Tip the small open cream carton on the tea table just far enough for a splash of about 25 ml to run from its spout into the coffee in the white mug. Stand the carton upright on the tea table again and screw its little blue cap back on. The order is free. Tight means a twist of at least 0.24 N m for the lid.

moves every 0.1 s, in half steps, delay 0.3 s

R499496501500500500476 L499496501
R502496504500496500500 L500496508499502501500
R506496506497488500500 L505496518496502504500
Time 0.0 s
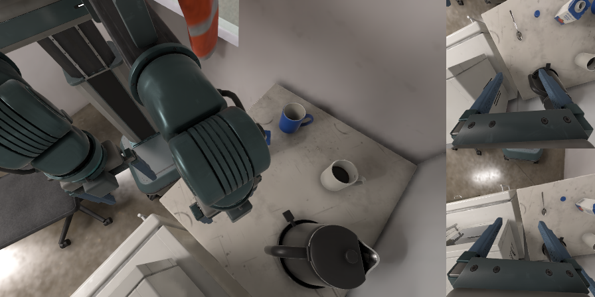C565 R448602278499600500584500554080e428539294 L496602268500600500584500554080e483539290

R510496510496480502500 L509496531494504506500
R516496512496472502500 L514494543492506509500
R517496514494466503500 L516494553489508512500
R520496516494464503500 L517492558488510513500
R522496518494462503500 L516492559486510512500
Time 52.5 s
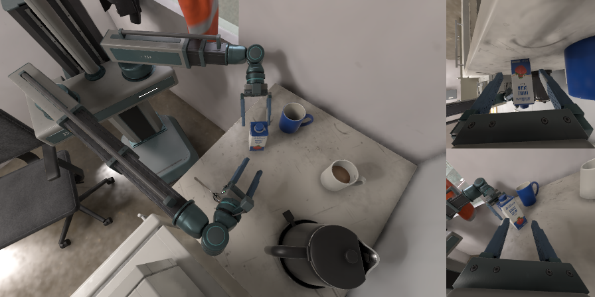C565 R515651309543528586569551449048e467633270 L520665351500550413600500500080e495633409

hold
hold
hold
hold
hold
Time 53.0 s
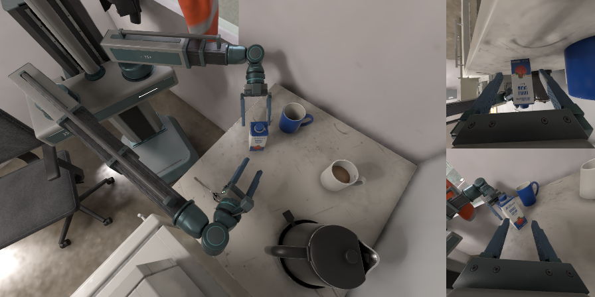C565 R515651309543528586569551449048e467633270 L520665351500550413600500500080e495633409

hold
hold
hold
hold
hold
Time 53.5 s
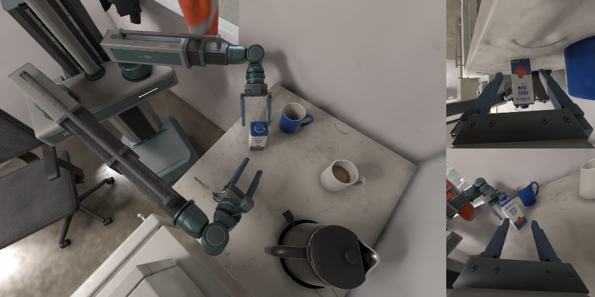C565 R515651309543528586569551449048e467633270 L520665351500550413600500500080e495633409

hold
hold
hold
hold
hold
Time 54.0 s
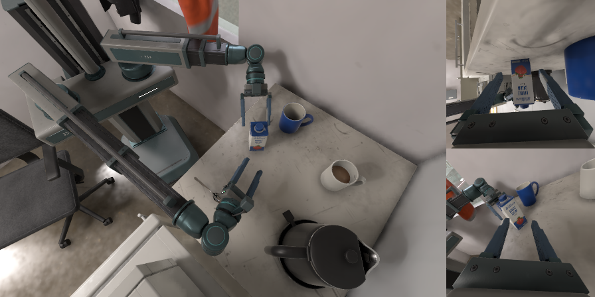C565 R515651309543528586569551449048e467633270 L520665351500550413600500500080e495633409

done
